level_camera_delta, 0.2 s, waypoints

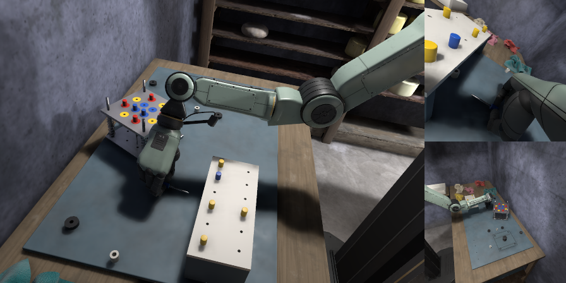R -59 592 481, 0 100 0, -36 0 -93, 0, tips 22 41 129, 24 68 131, 8 52 82, -13 49 73. Base. Camera 1493, 8 66 75, 99 -12 0

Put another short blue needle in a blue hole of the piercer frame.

R500488500500500500500t501504499i501496499m500500497r500500498 B500500500
